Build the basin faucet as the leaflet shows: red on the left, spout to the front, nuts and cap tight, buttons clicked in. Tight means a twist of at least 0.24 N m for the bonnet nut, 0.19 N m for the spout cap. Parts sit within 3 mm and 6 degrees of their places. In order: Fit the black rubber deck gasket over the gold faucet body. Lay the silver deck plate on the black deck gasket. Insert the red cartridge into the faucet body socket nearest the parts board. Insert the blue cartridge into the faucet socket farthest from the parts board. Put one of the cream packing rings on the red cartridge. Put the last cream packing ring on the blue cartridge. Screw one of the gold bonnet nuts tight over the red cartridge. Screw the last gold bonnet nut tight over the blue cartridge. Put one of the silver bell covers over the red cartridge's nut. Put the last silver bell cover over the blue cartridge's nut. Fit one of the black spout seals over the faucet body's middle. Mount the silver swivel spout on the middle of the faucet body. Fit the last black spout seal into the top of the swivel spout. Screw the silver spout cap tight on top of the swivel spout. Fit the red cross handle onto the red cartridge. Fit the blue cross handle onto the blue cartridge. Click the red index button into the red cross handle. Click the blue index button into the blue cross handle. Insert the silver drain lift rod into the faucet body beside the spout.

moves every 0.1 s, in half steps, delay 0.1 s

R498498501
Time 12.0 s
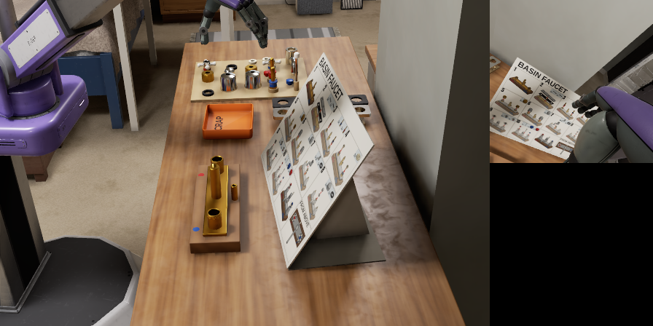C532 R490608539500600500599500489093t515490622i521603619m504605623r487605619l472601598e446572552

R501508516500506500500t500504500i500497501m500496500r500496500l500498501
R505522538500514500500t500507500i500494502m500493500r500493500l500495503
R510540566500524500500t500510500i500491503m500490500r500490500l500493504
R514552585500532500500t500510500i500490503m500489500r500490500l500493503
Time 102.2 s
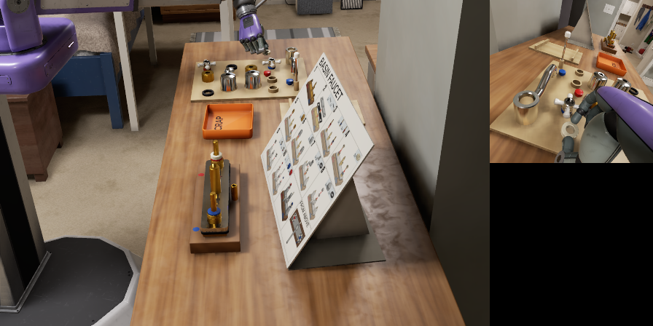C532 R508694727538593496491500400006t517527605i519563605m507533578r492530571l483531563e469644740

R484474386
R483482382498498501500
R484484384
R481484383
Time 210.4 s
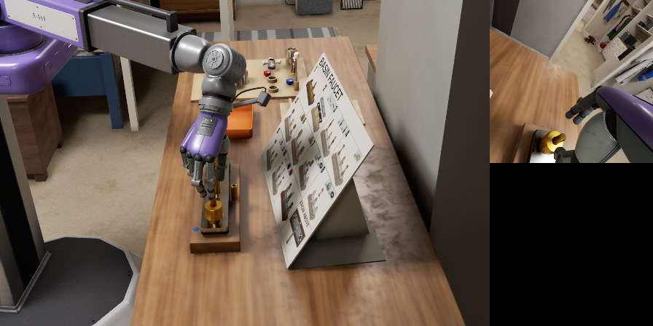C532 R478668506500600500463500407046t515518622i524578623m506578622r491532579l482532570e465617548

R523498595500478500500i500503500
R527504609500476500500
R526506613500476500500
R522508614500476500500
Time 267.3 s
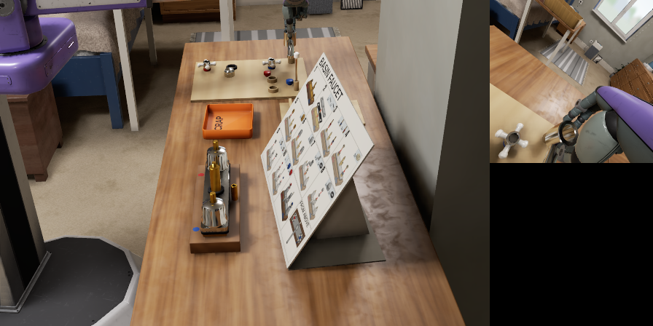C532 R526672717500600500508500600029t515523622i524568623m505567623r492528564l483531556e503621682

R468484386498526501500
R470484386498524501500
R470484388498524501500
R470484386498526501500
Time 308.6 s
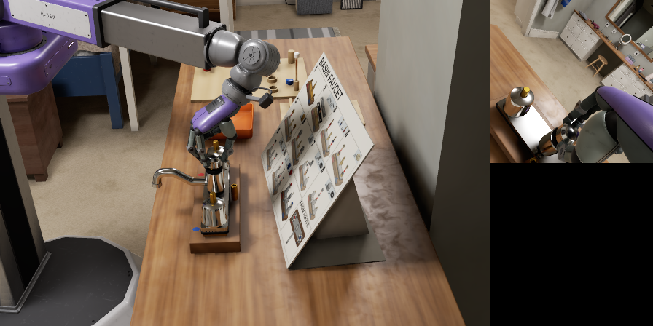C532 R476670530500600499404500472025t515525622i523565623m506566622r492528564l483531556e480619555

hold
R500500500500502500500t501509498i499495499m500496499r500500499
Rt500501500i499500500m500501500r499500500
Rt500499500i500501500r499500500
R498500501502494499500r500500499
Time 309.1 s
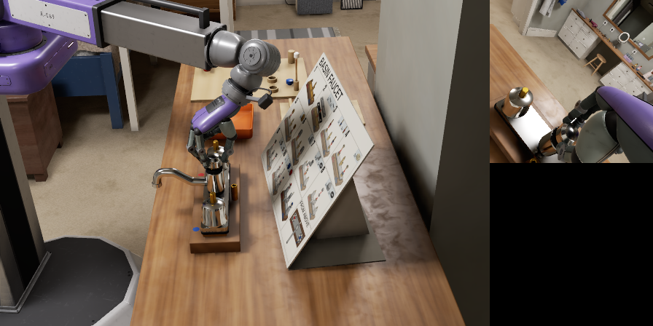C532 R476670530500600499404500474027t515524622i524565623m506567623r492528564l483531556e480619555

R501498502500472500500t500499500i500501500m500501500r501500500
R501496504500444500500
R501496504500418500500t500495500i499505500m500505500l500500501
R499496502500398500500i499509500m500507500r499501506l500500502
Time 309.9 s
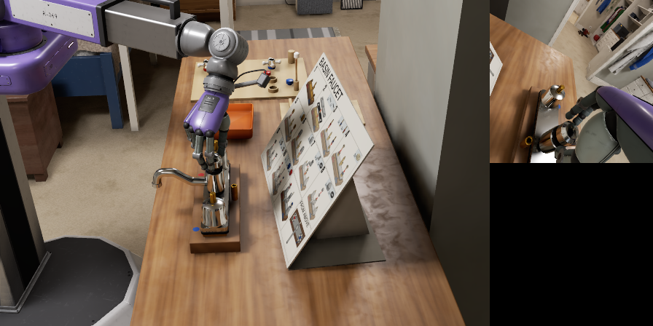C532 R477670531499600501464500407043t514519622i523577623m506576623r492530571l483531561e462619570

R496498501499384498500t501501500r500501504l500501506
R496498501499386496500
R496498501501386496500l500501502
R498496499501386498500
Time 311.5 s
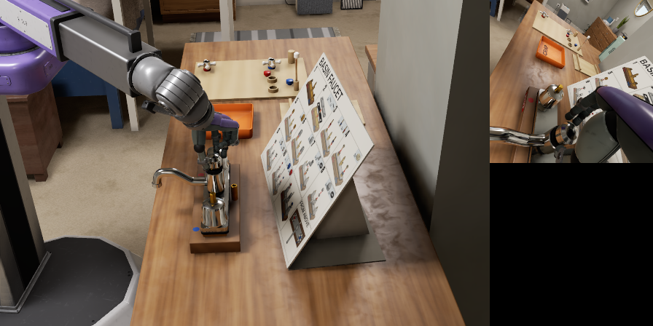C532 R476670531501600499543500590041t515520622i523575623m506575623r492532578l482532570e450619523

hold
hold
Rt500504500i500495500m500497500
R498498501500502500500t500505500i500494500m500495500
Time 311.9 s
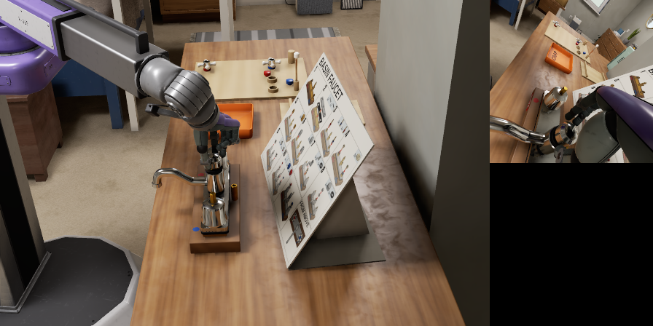C532 R476670531500600500536500593040t515520622i523575623m506575623r492532578l482532570e452619522

R498498501500500500500t500505500i500493500
Rt500505500i500493500m500495500
Rt500504500i500493500m500495500
Rt500499500i500498500m500495500
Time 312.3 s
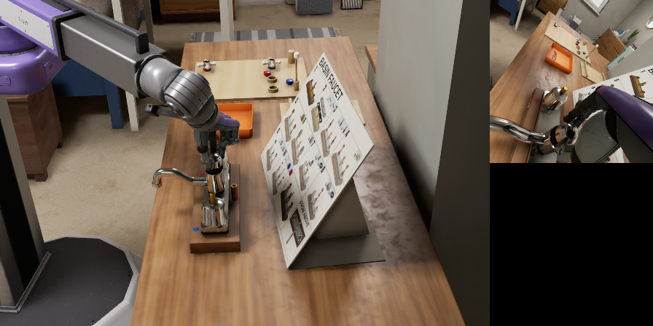C532 R476670531500600500536500593029t515525622i524568623m506569623r492532578l482532570e452619522

Rt500506498i500494499m500498499
R498498501500504500500t501519494i499488498m500493497r500499497l501500498
R498498501500526500500t503530489i498483496m500488495r500499496l501499496
R498498501500554500500t503532487i497481495m499486494r500499496
R498498501500584500500t504532487i497480495m499485494r500499496l502499496
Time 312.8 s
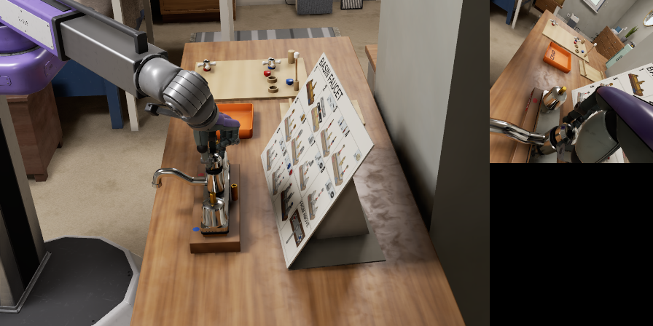C532 R476670531500600500542500591025t515526622i525566623m506567622r492531576l482532568e451619522

R501498502500604500500r500499496l502500496
R500498500498614499500r500499496l501500496
R498498501498618499500t505532486i496483495r500499496l501499496
R498498501498618499500r500499496l500499496
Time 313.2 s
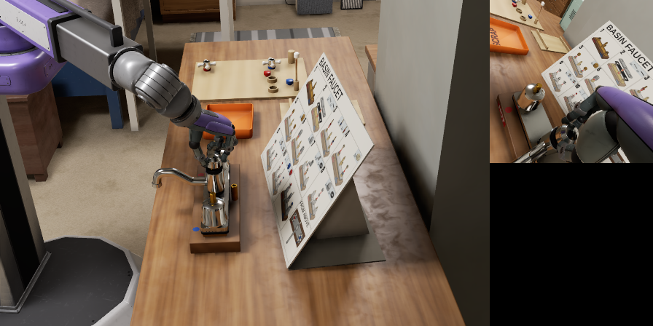C532 R476670531499600500589501545024t514526622i526563623m506567622r492530572l484531563e437619534

R498498501498616499500t506532486r500499496
R498498499498616499500r500499496l500500498
R498498501498618501500m500485494r500500496l500501498
R498498501498618501500
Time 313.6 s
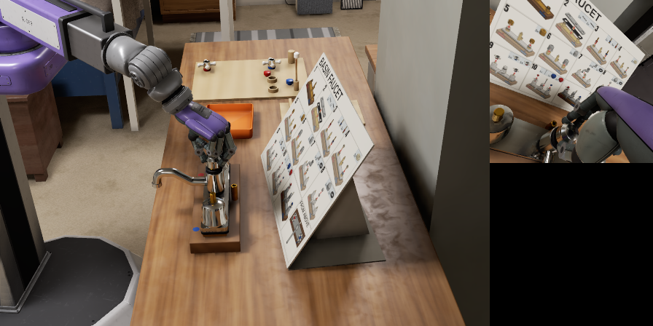C532 R477670531500600501594501466024t515527622i525564623m506567622r492529567l483530558e431618554

R498498501498616501500
R498498501496616501500t506532486i495482495r500500497
R498498501497618503500
R496498501499618502500
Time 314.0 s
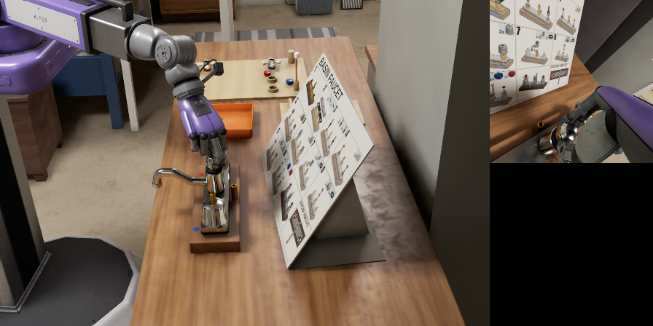C532 R477670531501600501539501408024t515527622i525564623m507567622r492529565l483531557e441618569

R496498501499616502500
R496498501501618504500
R496498501501616504500
R497498503501600504500
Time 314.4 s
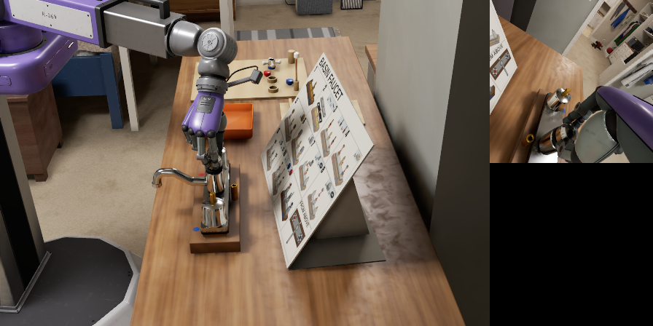C532 R477670530502600500461501408024t516527622i524565623m506566622r492529564l483531556e461619570

R499498502501578504500
R499498502501546504500
hold
hold
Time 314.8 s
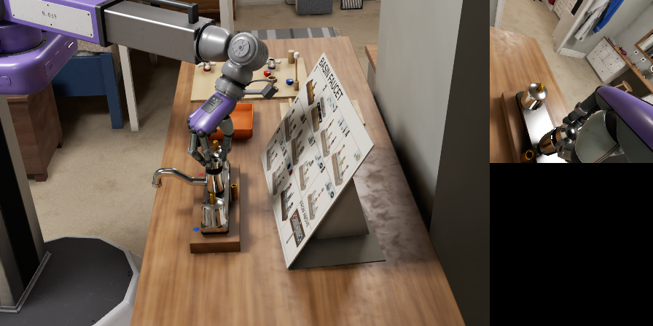C532 R476670530501600499418500443024t517527622i524565623m506566622r492529564l483531556e475619562

hold
R499498502502500499500t501517495i499490498m500493498r500500499
R499498502502502499500t499500500i500501500m500501500r500500501
Rt500499500r499500500
R499498502501494502500r500500499
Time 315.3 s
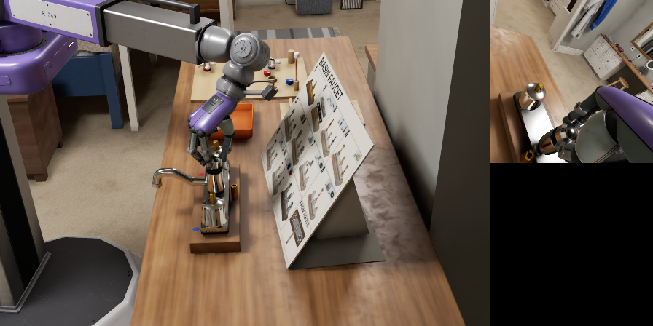C532 R476670530501600500417500445026t516526622i524566623m506567623r493529564l483531556e475619561

R499498502501470502500t500499500i499500500m500500499r500500499
R501498502500442500500i499500500m500501500
R499498502500414500500t500496500i499504500m500504500r500500501
R499498502499394498500t499494499i500511499m500509500r500500505l500500502
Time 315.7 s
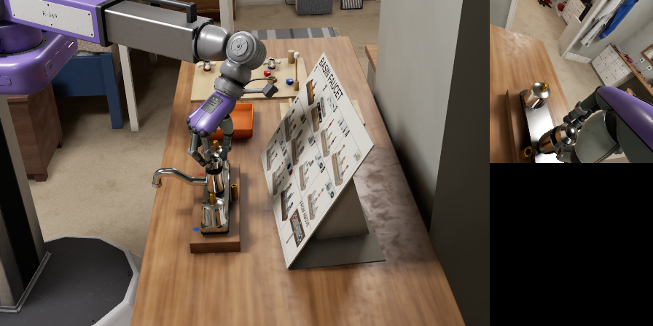C532 R477670530500600500429500430030t517524623i524568624m506569622r493529564l483531557e472619565

R499498502499384498500t499496500i500512499m500509500r499501509l500500509
R499496502499382498500t499498500i501506499m500504500l500500506
R496498501498382499500t499500500i500500499m500499500r499502508l500501509
R496498501499380498500i500496499
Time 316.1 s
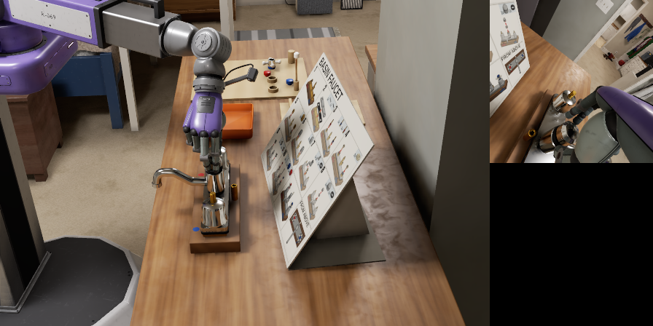C532 R477670531499600501496501400045t516519622i524579624m506578623r492529572l483531563e453618571

R496498501499382498500l499501506
R498496499499382496500r500501501l500501502
R495496497499382496500l500501502
R495498497501382496500
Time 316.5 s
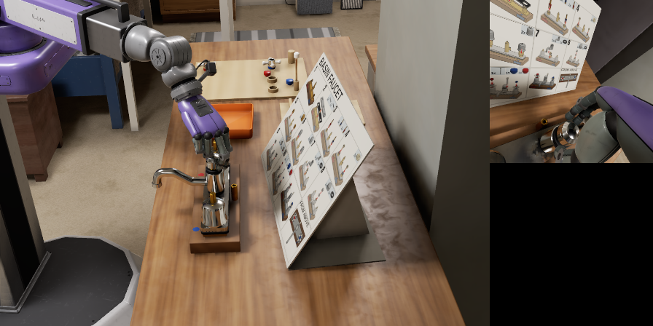C532 R477670531498600500570502429042t515519622i524575623m506576623r491531578l482532569e436618564

R498498499501382498500
R499498498501380498500
R499496498501382498500l500500501
R499496498501382498500
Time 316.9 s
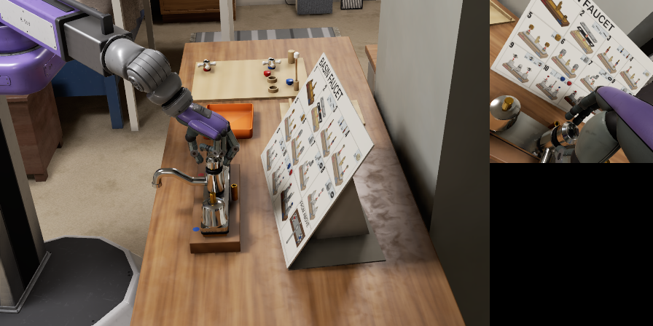C532 R476670531499600499600501502041t515519622i524575623m506576623r491532578l482532570e432618545

R498498499502382499500
R498498499502384501500
R499498498502400501500
R499498498502422501500
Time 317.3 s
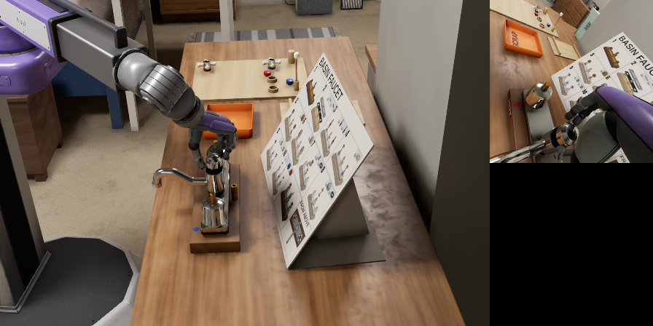C532 R476670531500600499567501574041t515519622i524575623m506576623r491532578l482532570e443619527

R500498500502454501500
R498498501502480499500
R498498501
hold
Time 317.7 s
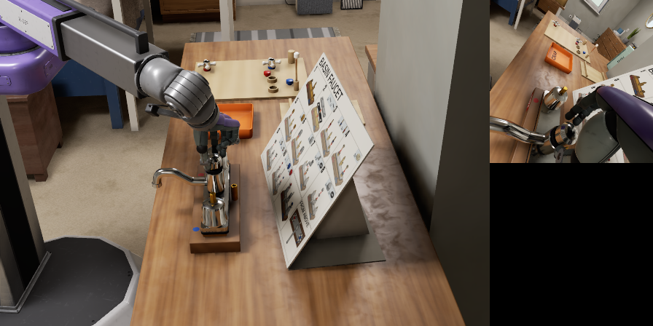C532 R476670531500600500536500593041t515519622i524575623m506576623r491532578l482532570e452619522

hold
R498498501500502500500t500503500i500498500m500497500
Rt500505500i500496500m500496500
Rt500505500i500496500m500496500
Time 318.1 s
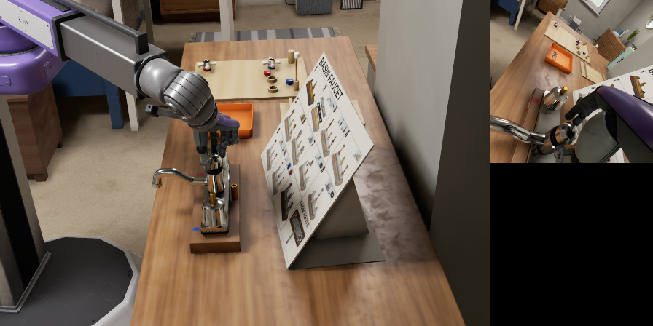C532 R476670531500600500537500593039t515521622i524574623m506574623r491532578l482532570e452619522

R500498500500498500500t500505500i500496500m500496500
Rt500504500i500496500m500496500
Rt500504500i500496500m500496500
Rt500499500i500496500m500496500
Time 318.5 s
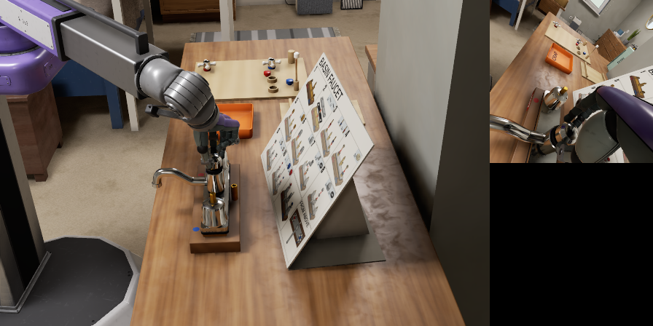C532 R476670531500600500536500593029t515525622i524569623m506569623r491532578l482532570e452619522

R499498502500504500500t500507498i500498500m500498499
R499498502500528500500t501519493i499493498m500492497r500499496l501500498
R498498501500556500500t503530488i498488497m500487495l501499496
R499498502500584500500t504531487i498486496m500486494r500499496l502499496
R499498504500604500500i498485496m499485494r500499496l502499496
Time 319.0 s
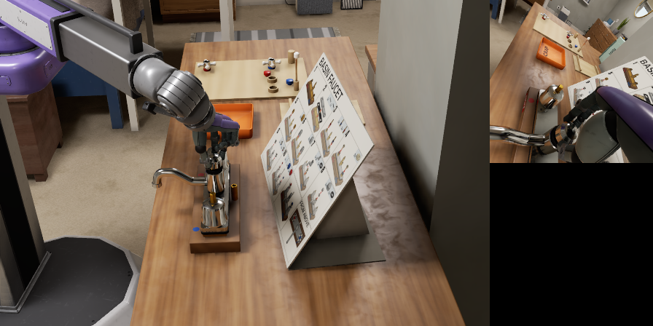C532 R476670531500600500552500585026t515527621i524568623m506568622r492531576l482532568e448619524

R499498504500616500500r500499496l501500496
R499498502498618499500t504530487r500499496l501499496
R501498502498618499500r500499496l501499496
R501498502498616499500r500499496l501500496
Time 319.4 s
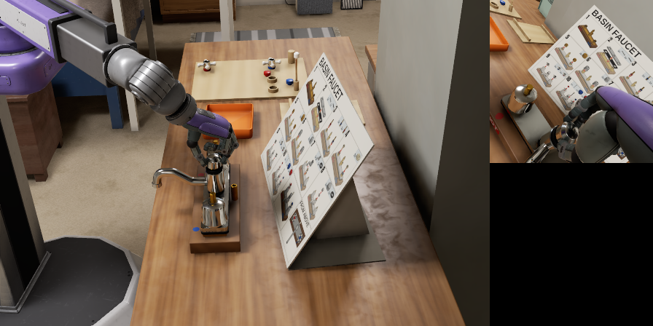C532 R476670531499600501597501525025t515528621i524567622m505567622r492530572l483531562e434619538

R501498502498618501500r500499496
R501498502498618501500r500499496
R501498502498618499500r500500496l500501498
R501498502496618499500
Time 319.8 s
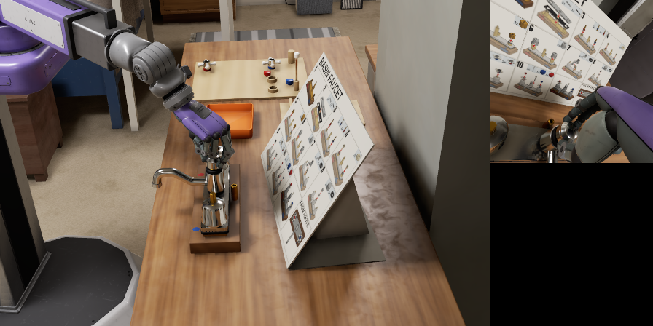C532 R476670531499600501585502447025t515528621i524567623m505567622r492529568l484531558e432618558

R502498499496616501500
R502498499499618502500i498485496r500500497
R499498498499618502500
R499498498499618502500
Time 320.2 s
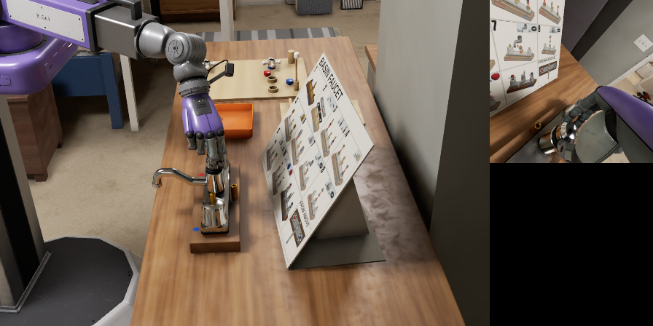C532 R477670531500600501520501402025t515528621i524567623m505567622r492529565l483531556e446619570

R499498498499616502500
R499498498499616502500
R498498499499600502500
R498496499501580502500
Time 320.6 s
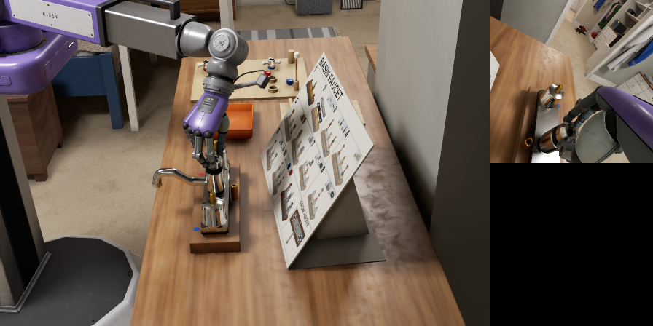C532 R477671531501600500444501417024t515528621i524567622m505567622r492529564l483531556e467619568

R498496499501546502500
R498496499501520502500
R498496501501504502500
hold
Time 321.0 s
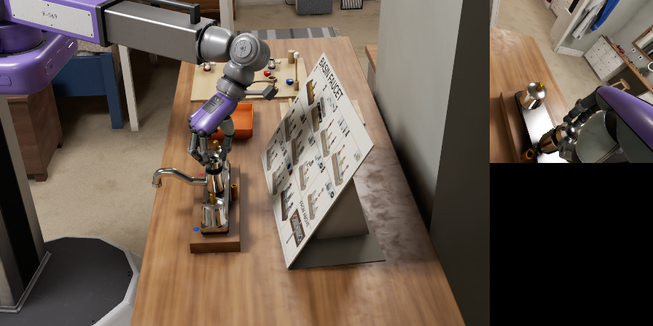C532 R477671531500600500417500444024t515528621i524567622m505567622r492529564l483531556e475619562

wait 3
R498496499
hold
hold
R498496499500502500500t502516495i498492498m500492497r500500499
Rt501500500i501500500m501500500r500500501
Rt500499500i500501500m500501500r499500500
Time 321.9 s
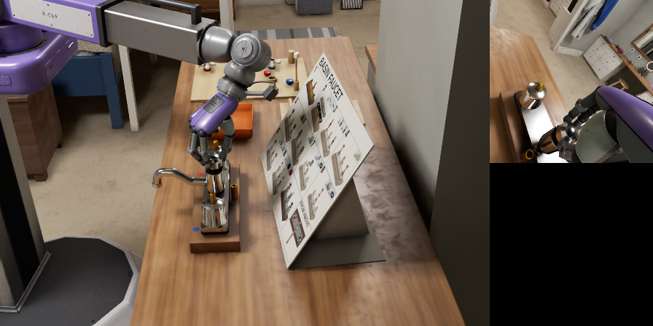C532 R477670530500600500417500444025t515528622i524567622m505568622r492529564l483531556e476619562

R498496501500494500500r500500499
R498496501500472500500t500500499i500501500m500501500r500500499
R498498501500444500500i500501500m500501500
R497498503500414500500t500496500i500505500m500505500r500500501l500500501
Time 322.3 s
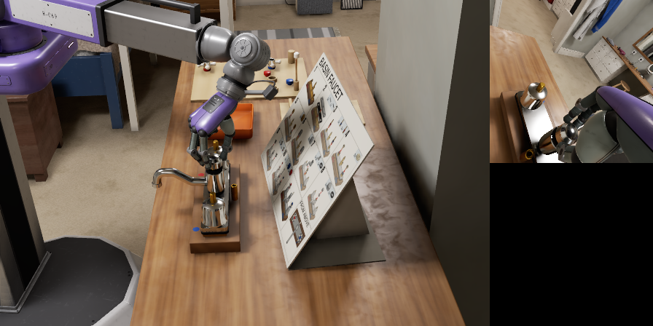C532 R477670530500600500421500439029t515525622i524568623m505570623r492529565l483531556e474619563

R497498503500396500500t500493500i500506500m500506500r500500503l499500502
R497498503499386498500t500494500l499500507
R498498501499382498500t500498500m501501500r499502508l499500510
R499498502499380498500i499501500m501500500r499501505l500500506
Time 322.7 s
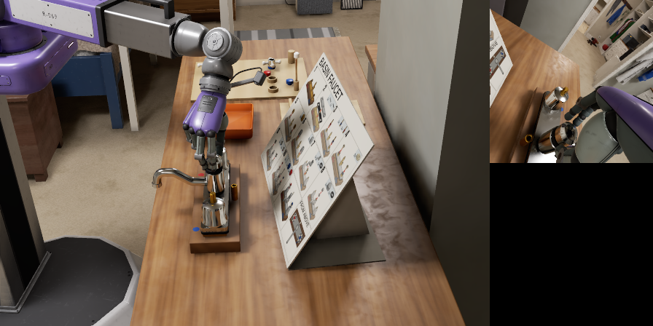C532 R477670530499600501476500403041t515519621i524574623m505575623r492529568l483531559e458619571

R497498503499382498500l500501503
R496498501501384498500r500501503l500501502
R496498499501382496500l500501503
R498498499501382496500r500501503
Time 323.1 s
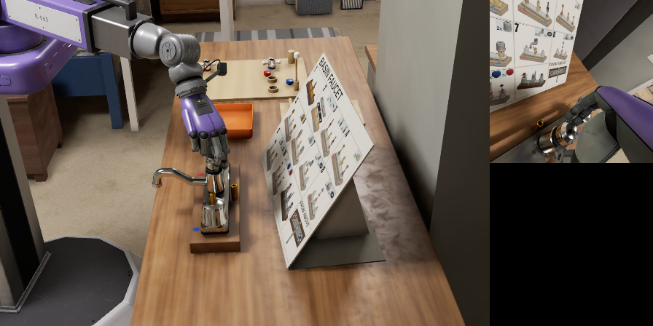C532 R476670531498600501554502416041t515519622i523575623m506575623r491530574l482532565e439618567

R498498499501384496500r500501503l500500504
R498498499501384498500
R498498499501382498500
R499498498503382497500
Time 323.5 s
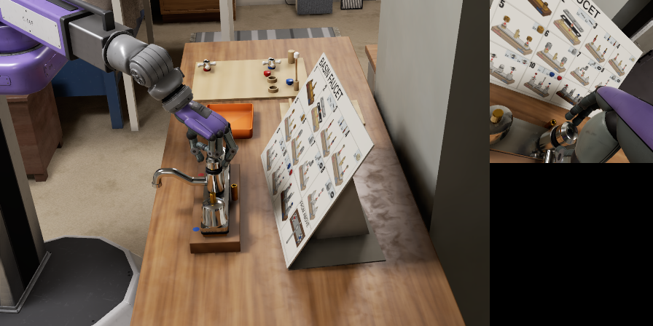C532 R476670531499600499598501481041t515519622i523575623m506575623r492531578l482532570e431618551

R499498498504380499500
R499498498504380499500
R498498501502386499500
R498498501502400501500
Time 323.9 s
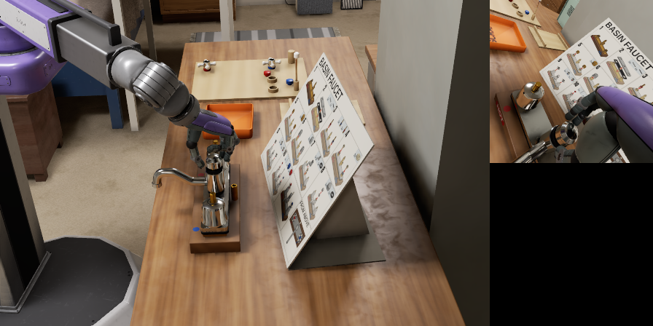C532 R476670531500600499580501559041t515519622i523575623m506575623r492532578l482532570e439619531

R498498501502422501500
R500496500502454501500
R500498500502482501500
hold
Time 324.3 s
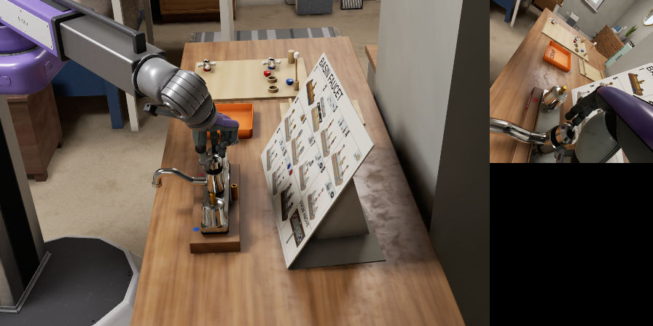C532 R476670531501600499537500593041t515519622i523575623m506575623r492532578l482532570e452619522

hold
hold
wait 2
R499500502
hold
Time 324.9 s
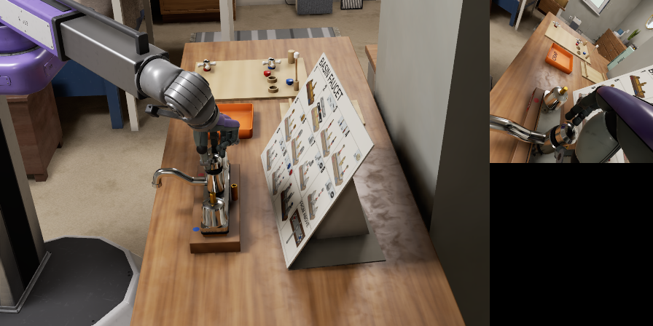C532 R476670531500600500536500593041t515519622i523575623m506575623r492532578l482532570e452619522

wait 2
Rt500503500i500499500m500497500
R500498500500502500500t500505500i500497500m500496500
Rm500496500
R498498501500500500500t500504500i500497500m500496500
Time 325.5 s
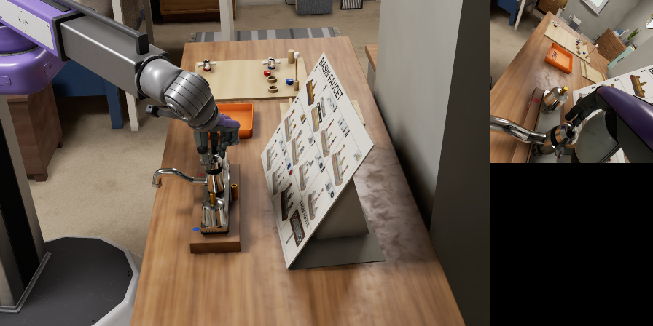C532 R476670531500600500537500593035t515523622i523573623m506572623r492532578l482532570e452619522

Rt500503500i500497500m500496500
Rt500503500m500496500
Rt500499500i500497500m500501500
R499498502500504500500m500501500
R499498502500526500500i500497500
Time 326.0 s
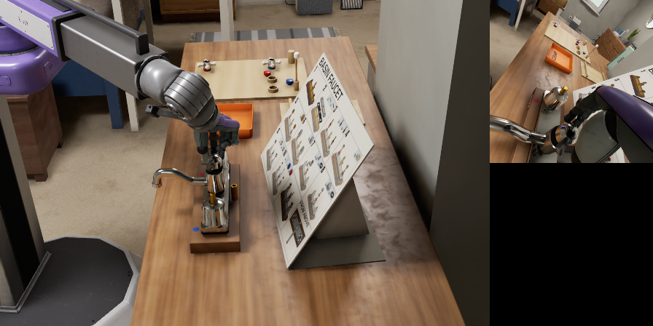C532 R476670531500600500536500593030t515525622i523569623m506569623r492532578l482532570e452619522

R498498501500554500500
R498498501500584500500t501501500i500502500m500499500
R499498502498606501500t502513497i499496499m500494498r500499498l501500499
R499498502498616499500t503524492i499490498m499488496r500499496l502499497
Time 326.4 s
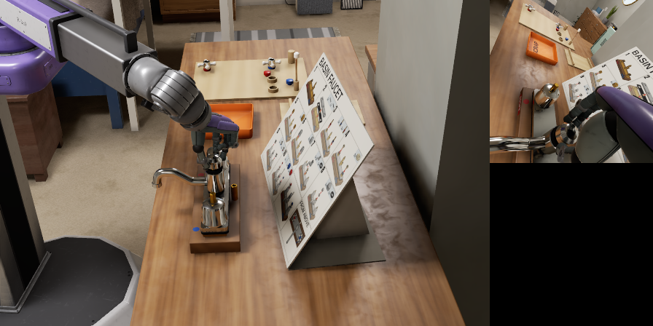C532 R476670531499600500565500576031t515524622i524568623m506570623r492532578l482532570e445619526

R499498502498616499500t504530488i499485497m499485494l502499496
R501498502499618498500r500499496l502499496
R501498502498618499500t504529488i498485496m500484494r500499496l502499496
R501498502498616499500r500499496l501499496
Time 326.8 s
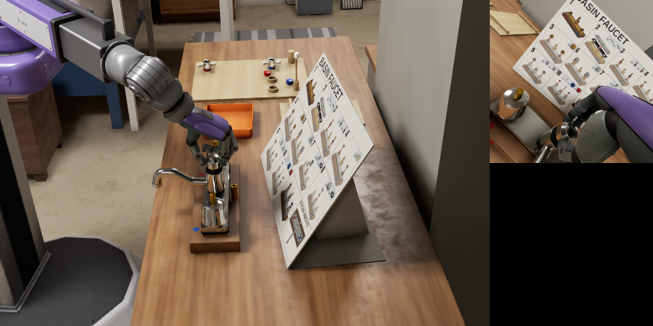C532 R476671531499600501600501505025t515527621i524567623m506567622r492531575l483531566e432619543

R501498502498616499500r500499496l501499496
R501498502498616501500r500499496
R501498502496618501500r500499496l500500498
R501498502496618501500r500499496
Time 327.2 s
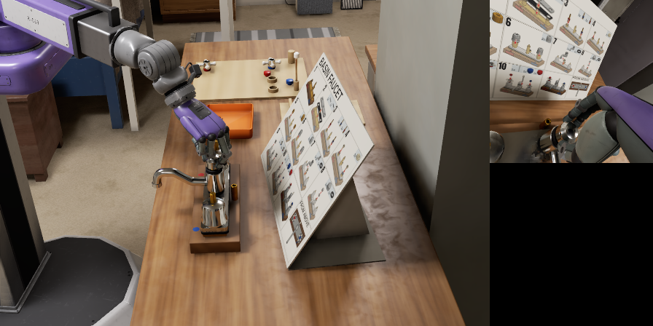C532 R476671531500600502573501432025t514528621i524567623m507568622r492529570l484529561e434619562

R500498500496618501500
R500498500499618502500r500500496l501501499
R500498500499618502500
R499498498499618502500
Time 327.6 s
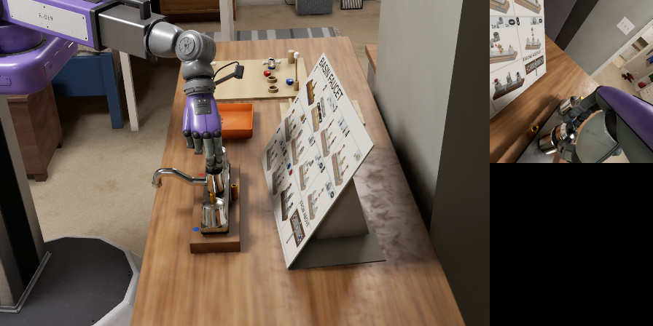C532 R476671531501600501500501400025t514528621i524567623m507567623r492528567l483530559e451619571

R499498498499616502500t505529488i497485496r500500497l500501499
R499496498501602504500
R500496500501580504500
R500496500501546502500
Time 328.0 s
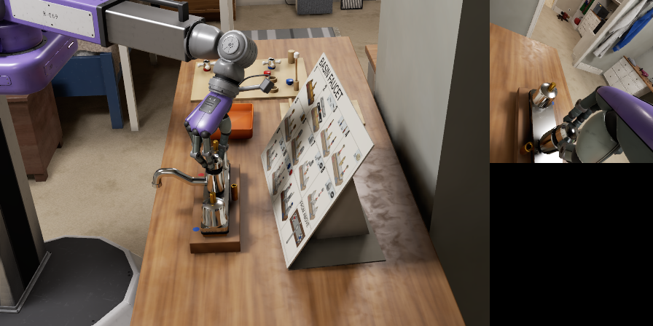C532 R477671531501600499430500428025t515527621i524567623m506567623r492529565l483531557e471619566

R498496501501518502500
hold
hold
hold
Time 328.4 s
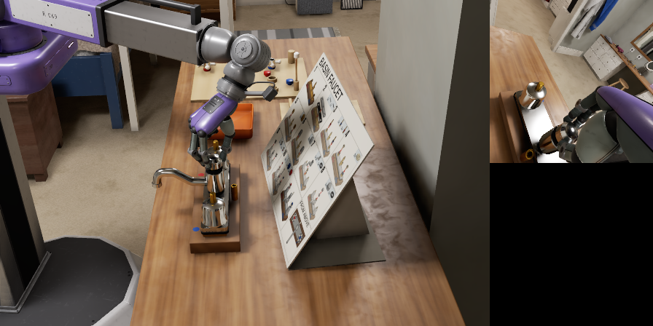C532 R477671531500600500417500444025t515527621i524567623m506567623r492529565l483531557e476619562

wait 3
R498494499
hold
hold
R498496501500502500500t504523492i498489497m499488496
Rt501508498i499496499m500496499
Rt500499500i500501500m501500500r500501500
R498496499500494500500m501501500r500500501
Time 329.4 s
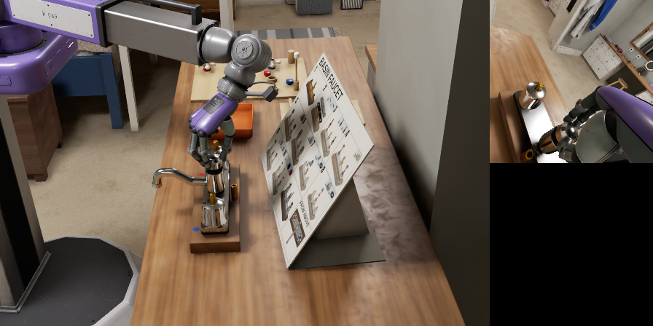C532 R477671530500600500417500445026t515527622i523567623m506568623r492529565l483531557e476619562

R498496501500472500500r500499500
R498496501499444498500t500500499i500501500m500501500r500500499
R499498502499414498500t500498499i500503500m500503499r500500499
R499498502500394500500t500493500i500507500m499506499r500500503l500499503
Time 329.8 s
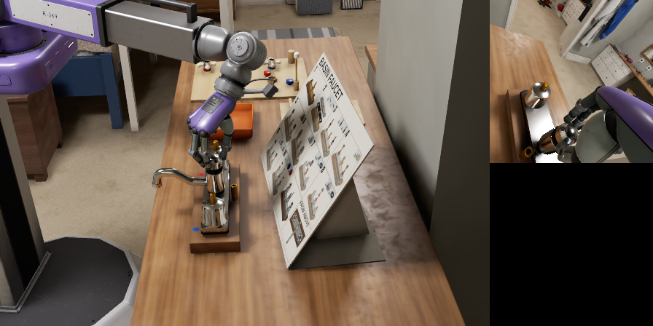C532 R477670530500600500429500430030t515525622i524569623m507570623r493528565l483531557e472619565

R499498502500386500500i500506500r499500503l499500505
R496498501499382498500t500497501i500503500m500503500r499502508l499501510
R496498501499382498500
R496498501499382498500t500501500r500501505l500501504
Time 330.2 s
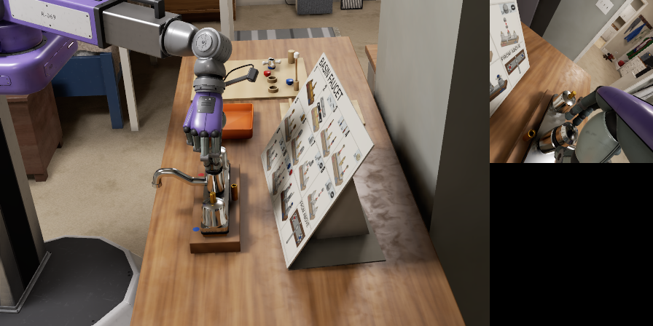C532 R477670531499600501496501400042t515519622i524575623m506575622r492529570l482531562e453619571

R496498501499382498500t500501500r500501503l500501502
R496498501501384496500r500501503l500501502
R498498499501384496500l500501504
R498498499501384498500
